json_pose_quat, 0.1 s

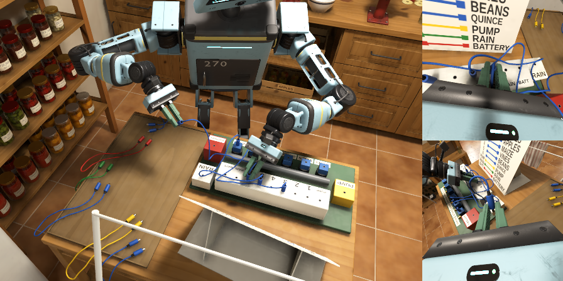R 488 -183 227, 63 58 -52, 67 -74 0, 13. L 623 57 115, 60 -49 -64, -62 -78 1, 13. Base. Camera 1311 -75 1023, -68 0 -73, 0 100 1
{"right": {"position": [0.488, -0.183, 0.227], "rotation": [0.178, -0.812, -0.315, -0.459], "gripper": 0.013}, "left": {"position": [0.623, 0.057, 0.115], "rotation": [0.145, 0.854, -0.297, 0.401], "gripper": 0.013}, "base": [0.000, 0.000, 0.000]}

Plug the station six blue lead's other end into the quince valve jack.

{"right": {"position": [0.489, -0.183, 0.227], "gripper": 0.000}, "left": {"position": [0.623, 0.058, 0.110], "rotation": [0.144, 0.856, -0.297, 0.397], "gripper": 0.000}}
